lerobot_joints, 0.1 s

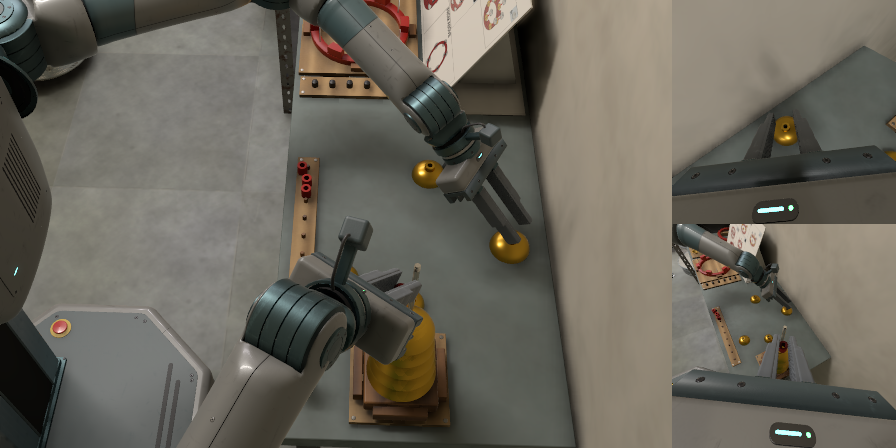R joints 105 52 -81 110 -79 61 7, 640 -141 346, 40 58 -71, 82 -57 0, 16. L joints 87 33 -101 80 -111 36 29, 853 137 63, 60 -35 -71, -50 -86 0, 33. Torso joints 597. Base. Camera 581 -589 1134, -2 56 -83, 100 3 0
{"right_j1.pos": 104.9, "right_j2.pos": 51.9, "right_j3.pos": -81.1, "right_j4.pos": 110.1, "right_j5.pos": -78.7, "right_j6.pos": 61.1, "right_j7.pos": 6.6, "right_grip.pos": 12, "left_j1.pos": 86.8, "left_j2.pos": 33.1, "left_j3.pos": -100.7, "left_j4.pos": 79.9, "left_j5.pos": -111.1, "left_j6.pos": 35.7, "left_j7.pos": 29.2, "left_grip.pos": 26, "t1.pos": 597.0, "forward.pos": 0.0, "left.pos": 0.0, "turn_left.pos": 0.0}

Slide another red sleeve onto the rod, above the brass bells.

{"right_j1.pos": 106.7, "right_j2.pos": 50.5, "right_j3.pos": -80.4, "right_j4.pos": 108.2, "right_j5.pos": -77.1, "right_j6.pos": 62.9, "right_j7.pos": 6.5, "right_grip.pos": 9, "left_j1.pos": 86.2, "left_j2.pos": 32.9, "left_j3.pos": -101.4, "left_j4.pos": 79.3, "left_j5.pos": -111.6, "left_j6.pos": 34.6, "left_j7.pos": 29.5, "left_grip.pos": 26, "t1.pos": 596.5, "forward.pos": 0.0, "left.pos": 0.0, "turn_left.pos": 0.0}
